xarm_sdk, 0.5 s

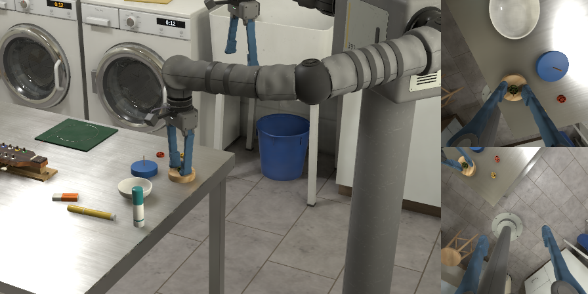R 369 -192 1089, 0 0 -100, 0 -100 0, 124. L 622 -25 883, 0 0 -100, 17 -99 0, 34. Camera 1248 1532 1748, -39 -81 -44, -91 42 1
right.set_servo_cartesian([368.8, -191.8, 1088.7, -179.9, 0.0, -0.1])
right.set_gripper_position(850)
left.set_servo_cartesian([622.1, -25.0, 883.1, 179.9, 0.1, 9.7])
left.set_gripper_position(232)

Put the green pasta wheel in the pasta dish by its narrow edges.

left.set_servo_cartesian([622.0, -24.9, 881.1, 179.8, 0.1, 9.7])
left.set_gripper_position(129)
